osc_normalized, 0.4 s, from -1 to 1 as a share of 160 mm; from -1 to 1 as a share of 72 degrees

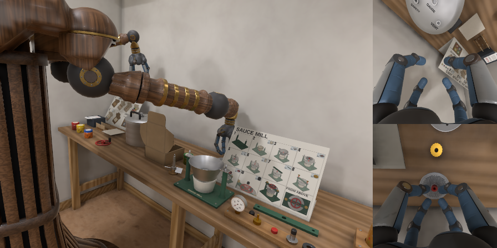R 868 -114 838, -1 0 -100, 51 86 0, 36, tips 0 -30 178, 26 0 178, 0 26 178, -26 0 178. L 608 547 1228, 29 17 -94, -93 -17 -32, 69, tips 0 45 179, 45 0 179, 0 -44 179, -44 0 178. Base. Camera -71 -902 1304, 60 76 -25, 80 -60 8

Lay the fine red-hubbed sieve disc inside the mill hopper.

[0.005, -0.004, -0.018, 0.000, 0.000, 0.000, 0.73, 0.000, 0.033, -0.009, -0.045, 0.000, -0.018, 0.000, -0.035, -0.018, 0.046, 0.000, -0.018, -0.002, 0.000, 0.001, 0.000, 0.000, 0.000, 0.29, 0.000, 0.000, 0.000, 0.000, 0.000, 0.000, 0.000, 0.000, 0.000, 0.000, 0.000, 0.000, 0.000, 0.000, 0.000]
